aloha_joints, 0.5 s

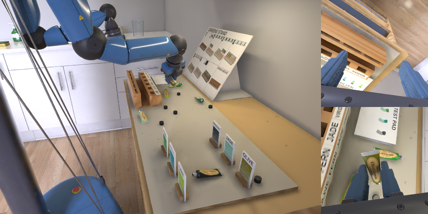R joints 1 11 77 36 -72 81, 569 -94 76, 29 56 -77, 95 -7 31, 25. L joints -12 -3 115 0 -102 12, 434 139 141, 17 -3 -99, 0 100 -3, 94. Torso joints 778. Base. Camera -3 -861 387, 50 75 -43, 83 -56 -3
[-0.216, -0.058, 2.008, -0.004, -1.780, 0.216, 1.00, 0.009, 0.198, 1.347, 0.637, -1.259, 1.420, 0.27, 0.778, 0.000, 0.000, 0.000]

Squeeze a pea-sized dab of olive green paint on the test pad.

[-0.216, -0.058, 2.008, -0.004, -1.780, 0.216, 1.00, -0.190, 0.293, 1.113, 0.896, -0.942, 1.777, 0.26, 0.778, 0.000, 0.000, 0.000]
